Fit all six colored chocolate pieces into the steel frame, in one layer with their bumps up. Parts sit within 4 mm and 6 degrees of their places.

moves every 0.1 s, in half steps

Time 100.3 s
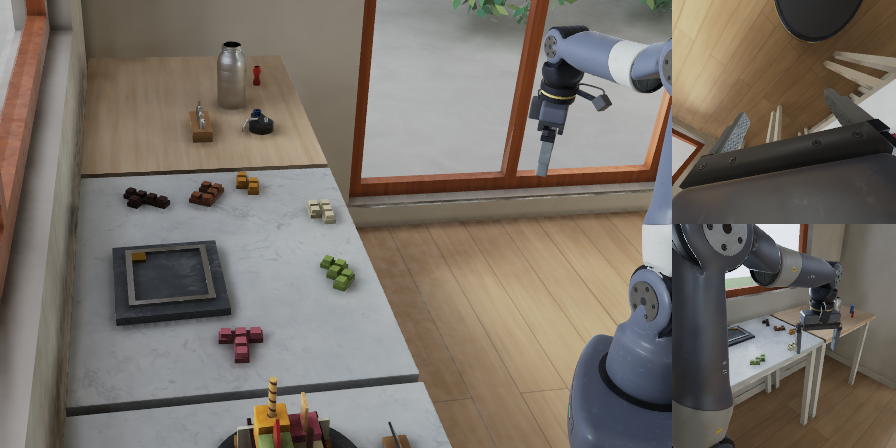C532 R612697622500600499470499405110e639616545

hold
B501498501
B504494504
B508488507
B512482510
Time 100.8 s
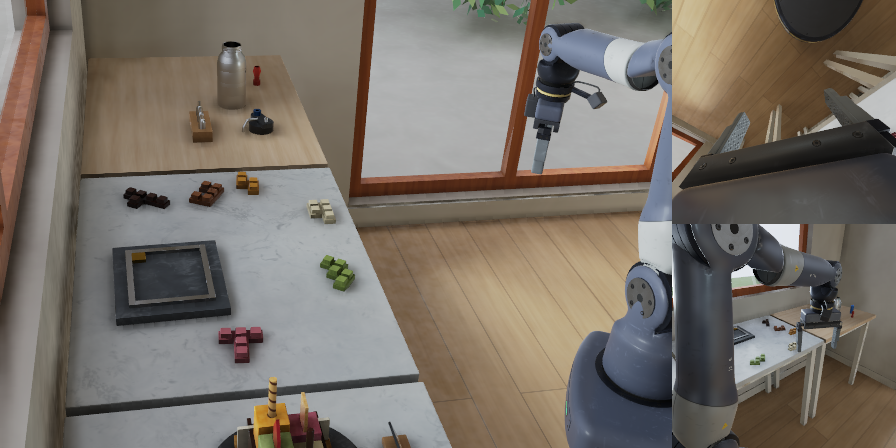C532 R609697625500600499472499404110e638616548

B516476514
B520471518
B524466521
B527462523
B530457526
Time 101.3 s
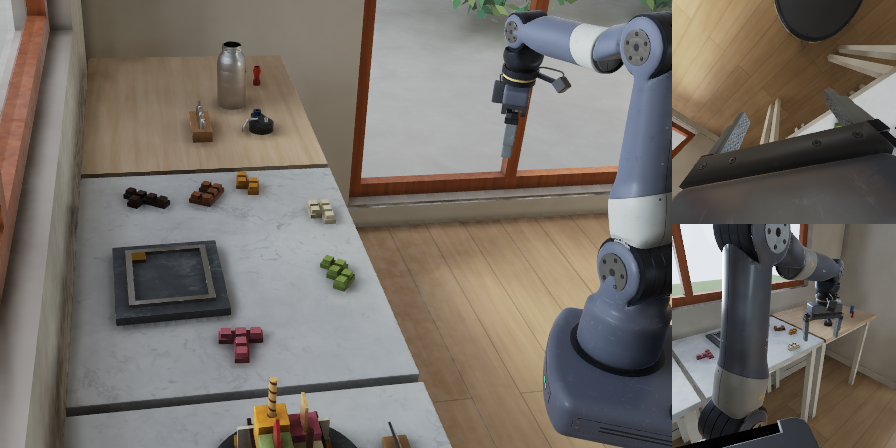C532 R595697641500600499479499402110e630616565

B533453529
B536450531
B538447532
B540444534
B540443535
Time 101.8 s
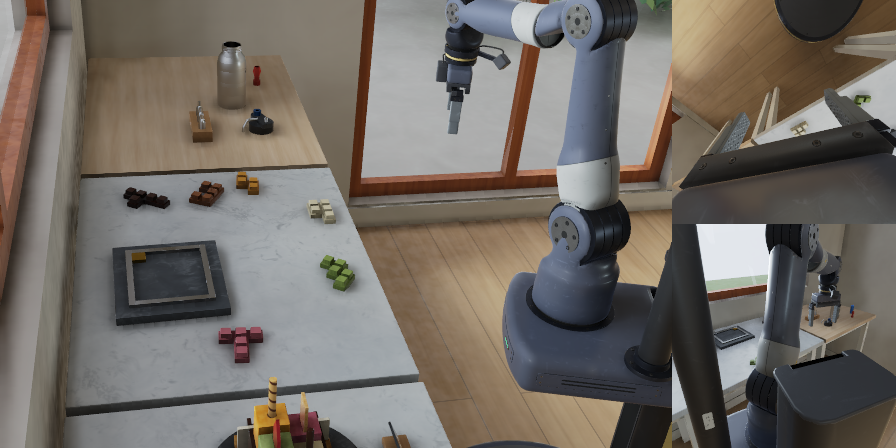C532 R569697666500600499491499400110e614616594

B541442536
B542441536
B542441536
B542442536
B541443535
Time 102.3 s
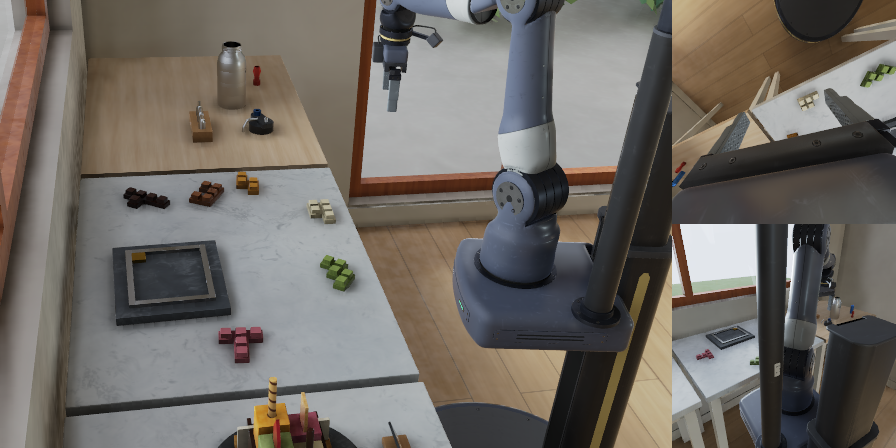C532 R537697688500600499505499400110e591616623

B539445533
B537448532
B535451530
B533453529
B530457526
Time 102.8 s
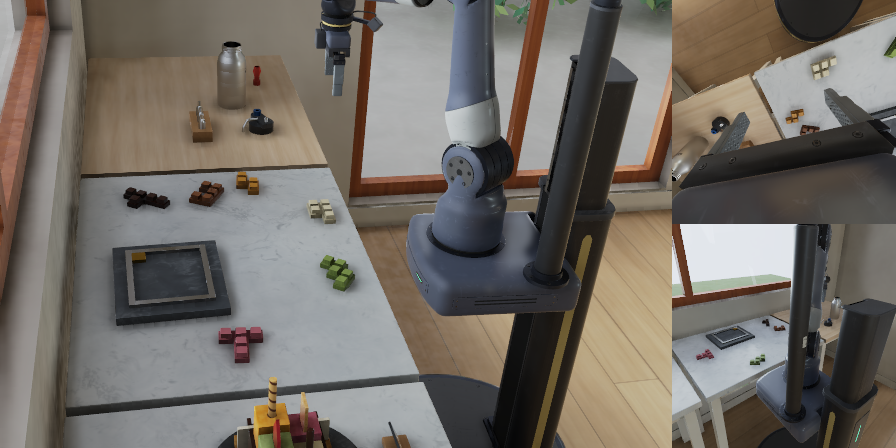C532 R507697705500600499516499401110e568616647

B526462523
B523467520
B520472517
B516477514
B512482511
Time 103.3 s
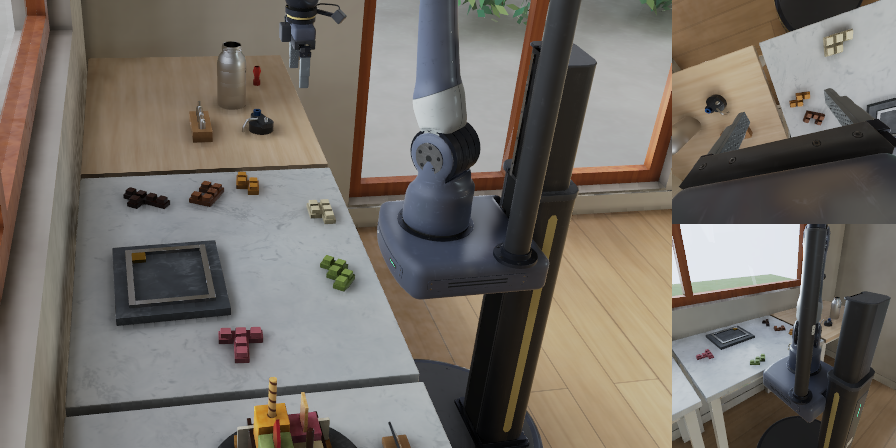C532 R489698712500600499523499403110e553616659

B508488507
B504494504
hold
hold
hold
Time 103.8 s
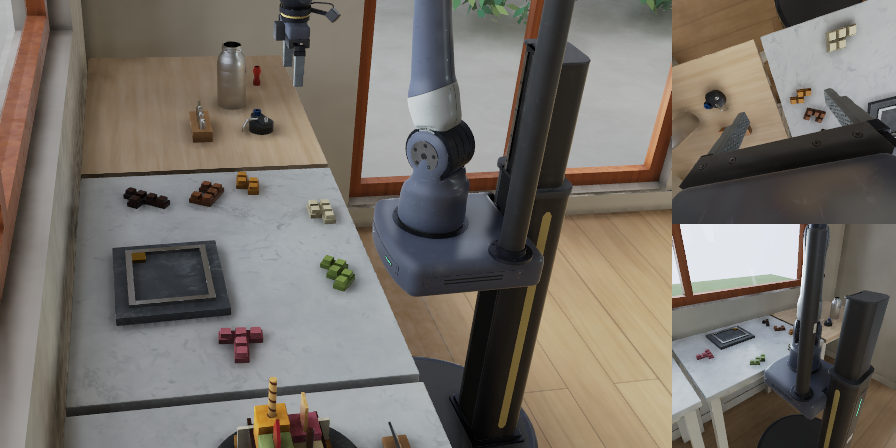C532 R486697713500600499524499403110e550616662

R500500500
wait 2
R498506498500500500460
R492516496500502500460
R480536490500504500460
R470556487500504500460
R462568483500506500500
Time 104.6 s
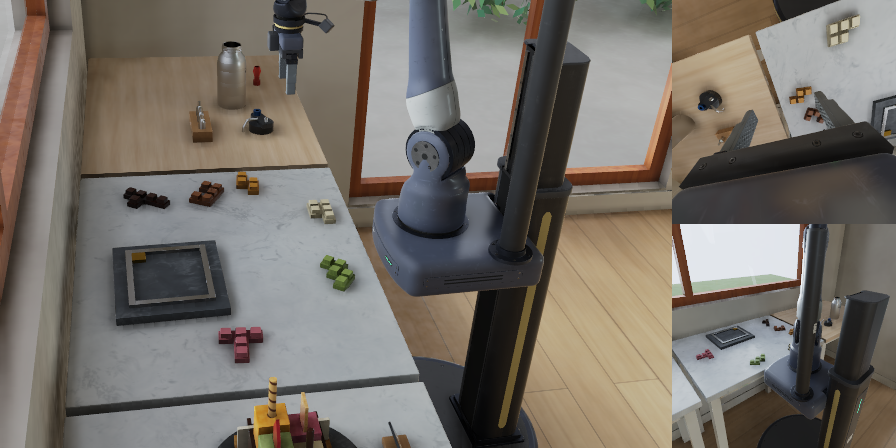C532 R483705711501600499522499402080e546617664

R458570483500508500500
R460568483500508502500
R458570481500506502500
R458570481500506500500
R458572481500508500500
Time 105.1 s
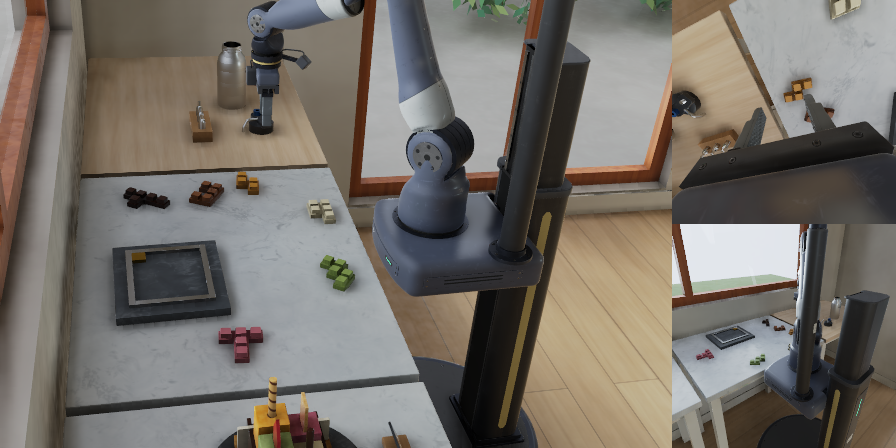C532 R471724706501600499515499401058e533622669

R458568483502508502500
R460568483502506502500
R464568483500506502500
R472568487
R482560490500504500500
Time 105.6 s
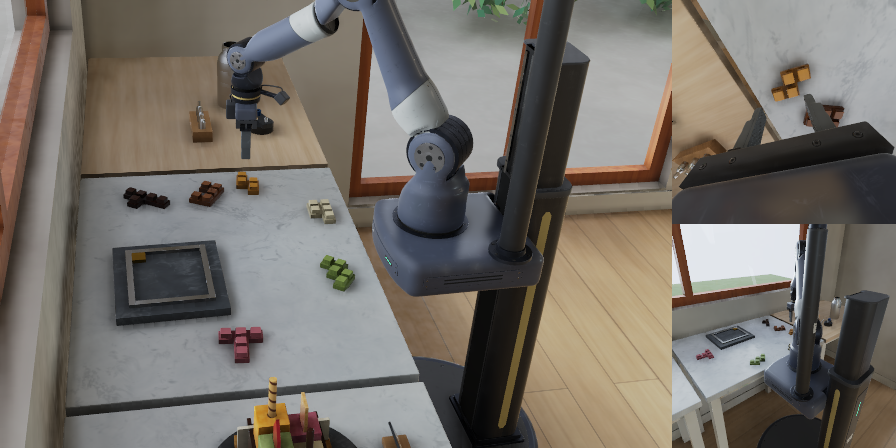C532 R461744702500600500509500400058e519630673

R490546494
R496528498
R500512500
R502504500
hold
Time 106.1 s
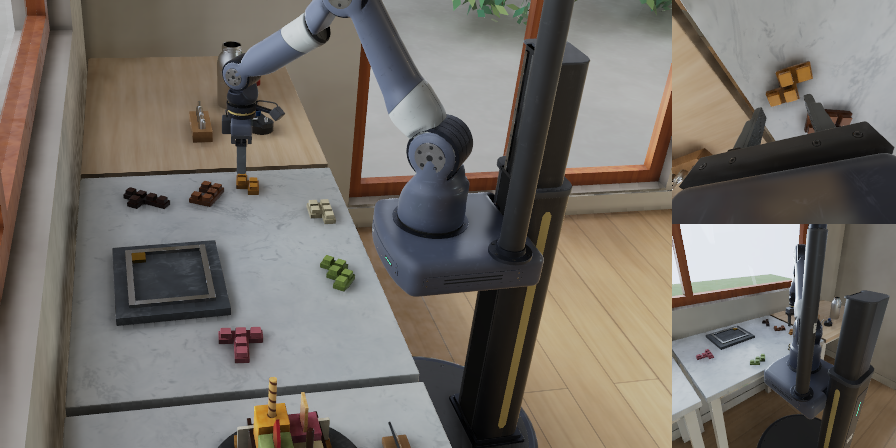C532 R459751701500600500508500400058e514634674

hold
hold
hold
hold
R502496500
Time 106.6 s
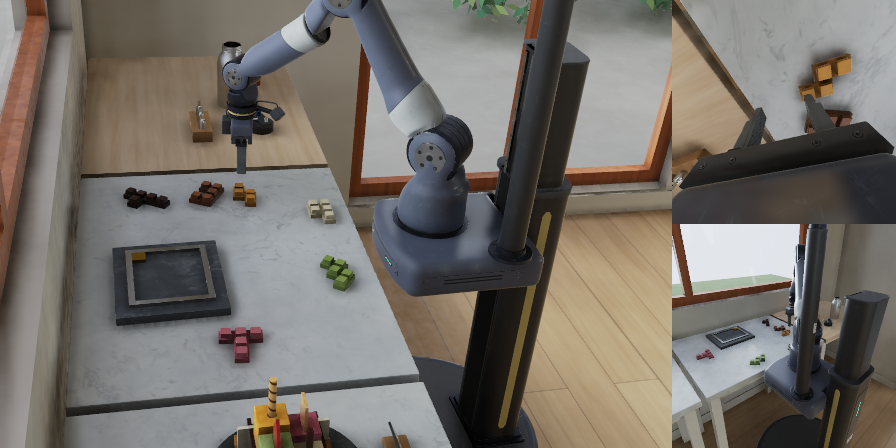C532 R459751701500600500508500400058e514634674

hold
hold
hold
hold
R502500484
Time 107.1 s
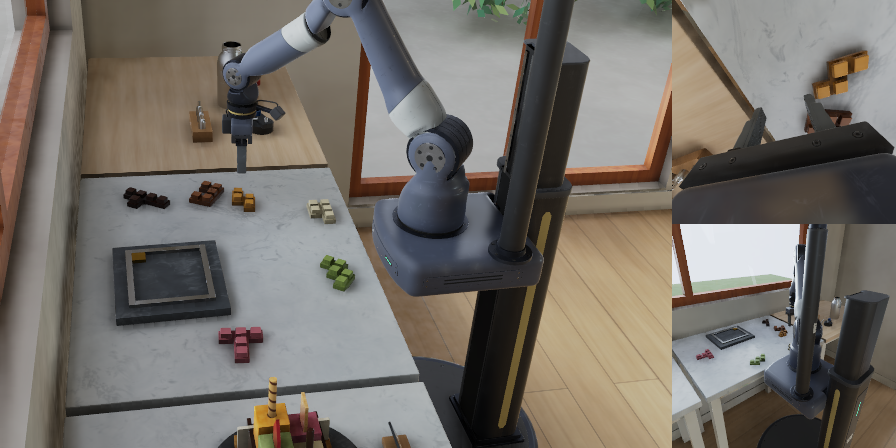C532 R459750701500600500508500400058e515633674

R501502466
R499508448
R499516438
R499522450
R499526470
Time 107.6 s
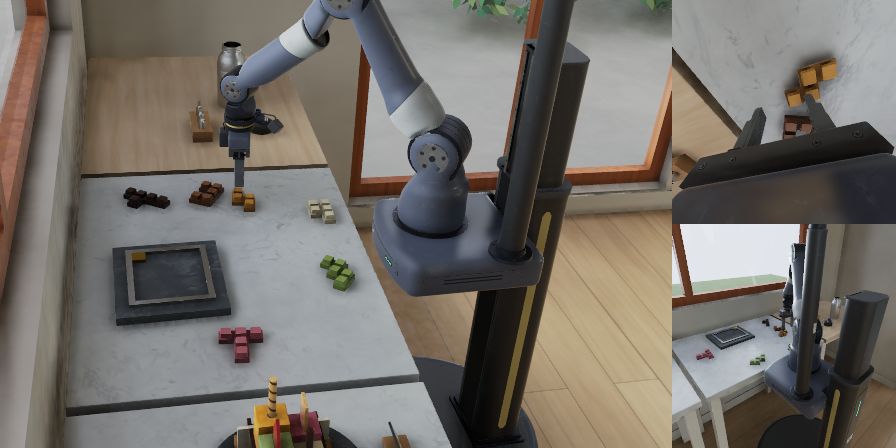C532 R459754689500600500508500400058e513633668

R502526488
R502522496
R502514500
R500510500
hold
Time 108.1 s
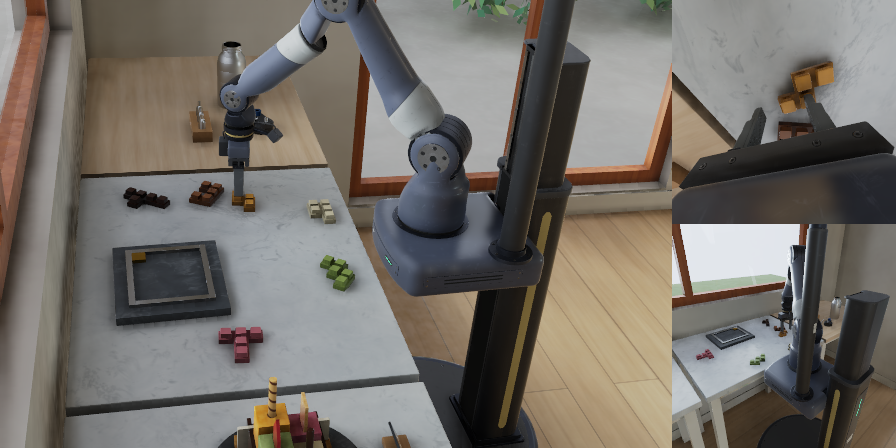C532 R459758687500600500508500400057e511635669

R500510500
hold
hold
R500502500
R500492500
R502476500
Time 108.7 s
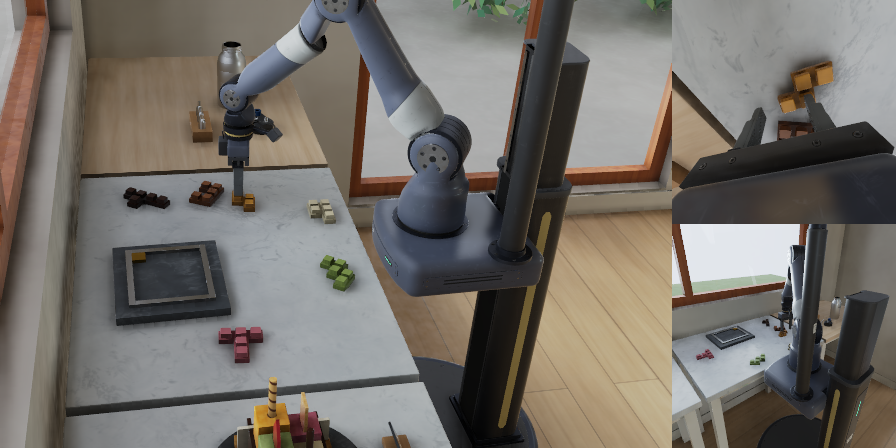C532 R459757687501600500508500400058e511634669

R502462500
R502468500
R500482500
R500492502
hold
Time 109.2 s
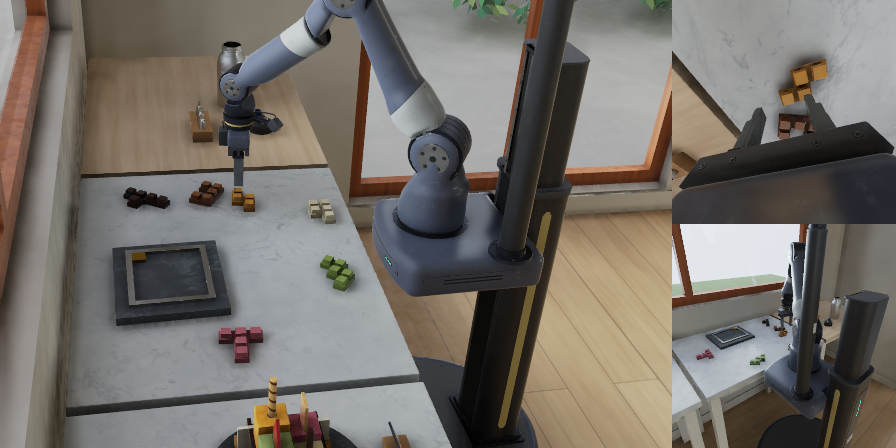C532 R459751687500600500508500400058e515631667

hold
hold
R502498494
R502500488
R500508482
R500516478
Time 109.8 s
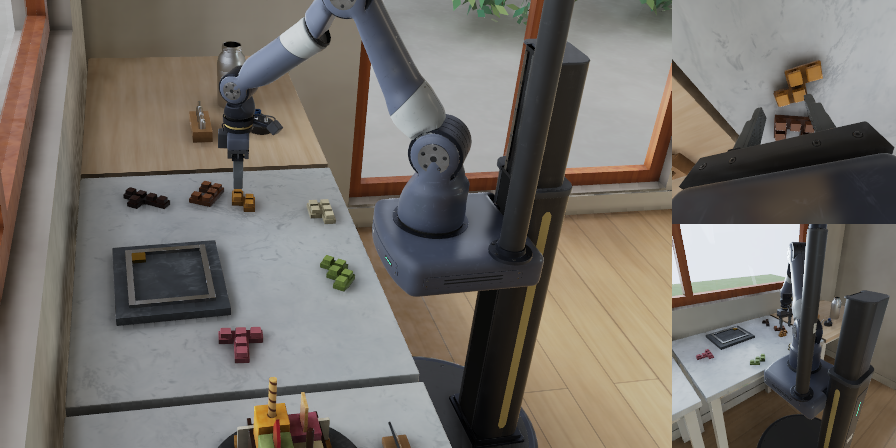C532 R459752684500600500508500400058e514631666

R500522482
R500526490
R500526496
R502520498
R502512500
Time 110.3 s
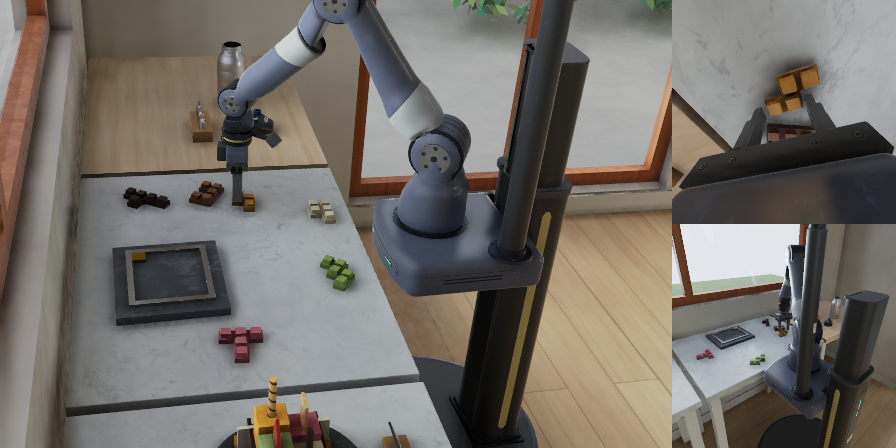C532 R459758682500600500508500400058e510634666

R502506500
hold
hold
R500500500500500500495
hold
hold
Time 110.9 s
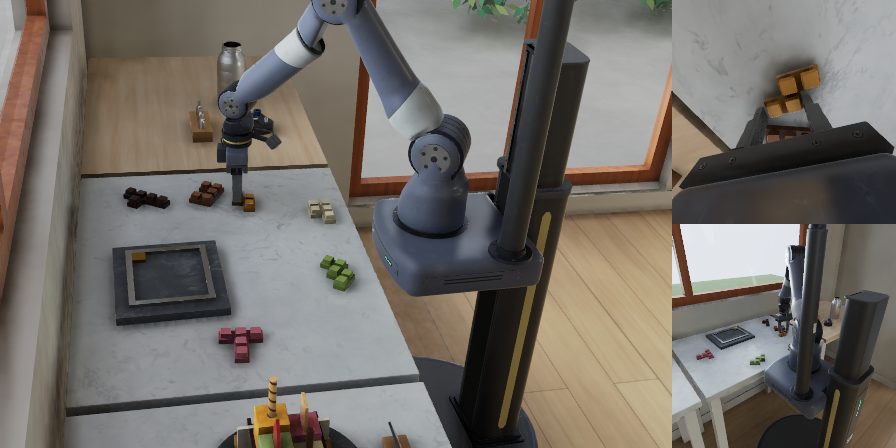C532 R459759682501600500508500400053e510635666

R502498500500500500495
hold
R502498500500500502495
hold
hold
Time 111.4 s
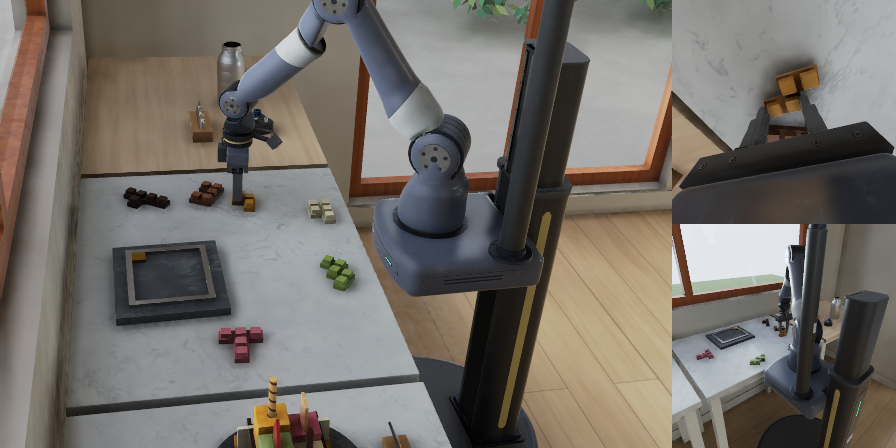C532 R459759682500600500508500400045e510634666

R500498500500500500495
R500494500
R502486500
R502472498
R500460494500502500500
R489456476500514500500
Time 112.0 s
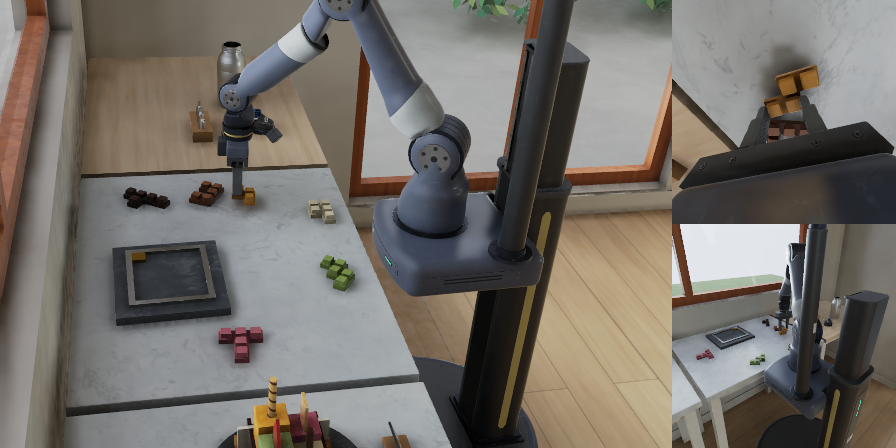C532 R459754682500600500507500400045e513632665

R479462452500528500500
R466476427498542500500
R456488405498554500500
R452496395498560500500
R452500391498562500500
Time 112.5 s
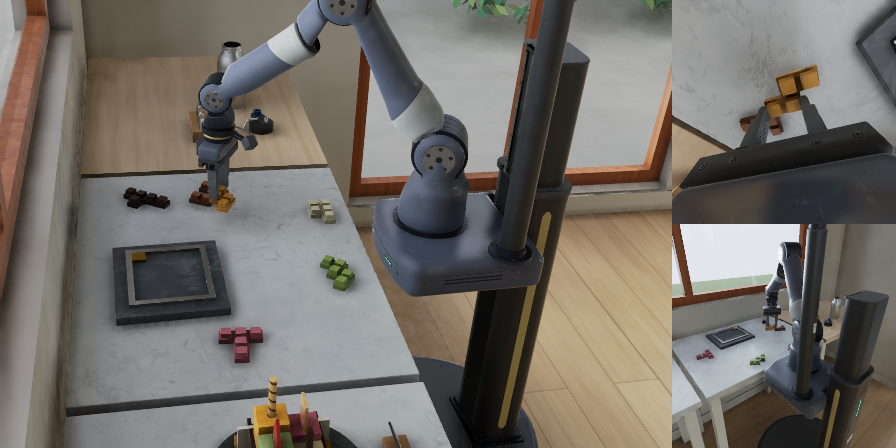C532 R449748661500600500467500406045e511632655

R452500393498562502500
R454500393500560502500
R452498391500562500500
R454498395498562500500
R454498397498560502500
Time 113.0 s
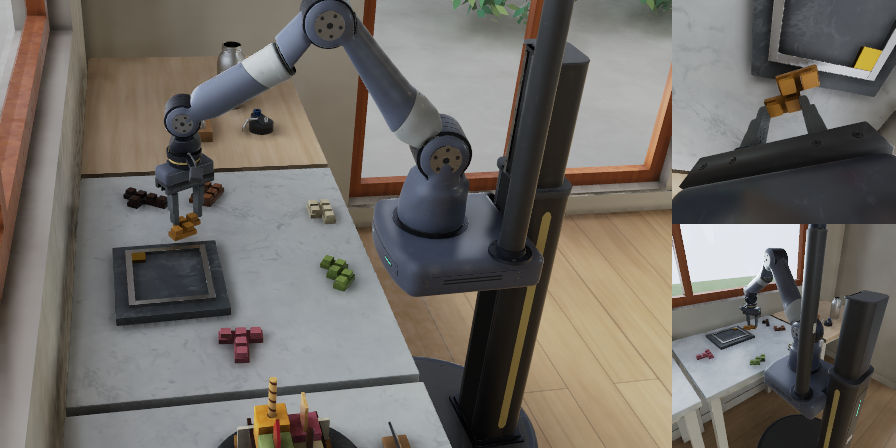C532 R436748631501600501421501439045e503639641

R456500403498556502500
R462502417498548502500
R473504437498538500500
R485506462498524500500
R494506484500512500500
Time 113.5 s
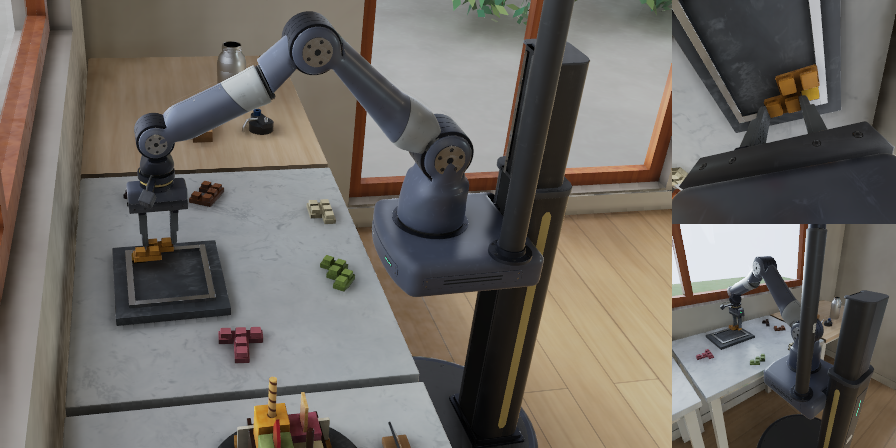C532 R427750611501600500403501475045e497647631

R498504496
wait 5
R502498502
hold
hold
hold
hold
R502498502
hold
hold
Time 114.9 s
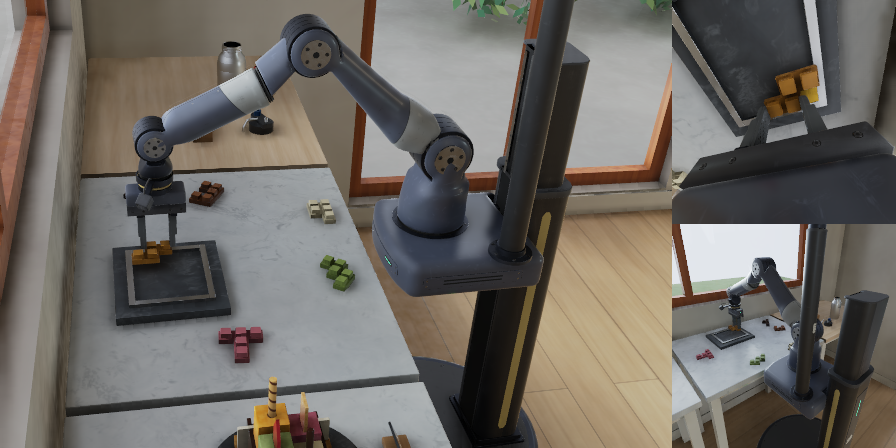C532 R426750611501600500403501476045e496648630

R502498506
R504498508
R504500508
R502502506
R502506504
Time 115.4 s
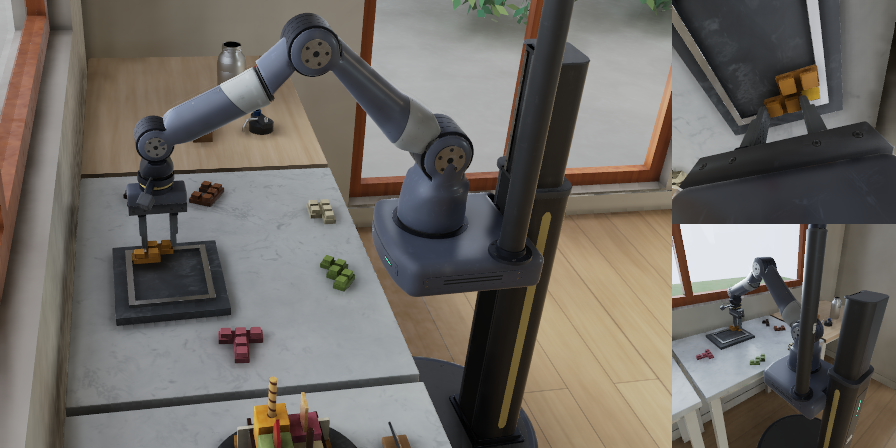C532 R427751612501600500403501476045e496648631

R502508502
R502508500
R502506500
R502506502
R502506502
